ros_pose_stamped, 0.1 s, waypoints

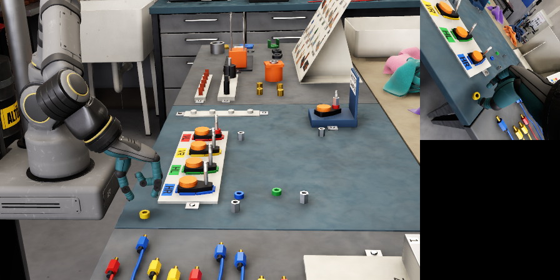R 304 -265 47, 0 0 -100, 96 27 0, 17, tips 13 19 104, 13 60 106, 5 37 63. Base. Camera 504 -1091 469, -9 93 -37, 100 8 -4
pose: {position: {x: 0.3040, y: -0.2652, z: 0.0472}, orientation: {x: 0.604, y: 0.797, z: -0.001, w: 0.002}}
gripper: {position: 0.0165}
thumb: {thumb_x: 0.0125, thumb_y: 0.0191, thumb_z: 0.1043}
index: {index_x: 0.0128, index_y: 0.0597, index_z: 0.1055}
middle: {middle_x: 0.0048, middle_y: 0.0367, middle_z: 0.0627}
base: {forward: 0.0000, left: 0.0000, turn_left: 0.000}

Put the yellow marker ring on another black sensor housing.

pose: {position: {x: 0.3040, y: -0.2652, z: 0.0372}, orientation: {x: 0.599, y: 0.801, z: 0.001, w: -0.001}}
gripper: {position: 0.0169}
thumb: {thumb_x: 0.0124, thumb_y: 0.0192, thumb_z: 0.1043}
index: {index_x: 0.0126, index_y: 0.0597, index_z: 0.1055}
middle: {middle_x: 0.0048, middle_y: 0.0367, middle_z: 0.0625}
base: {forward: -0.0002, left: 0.0008, turn_left: 0.000}
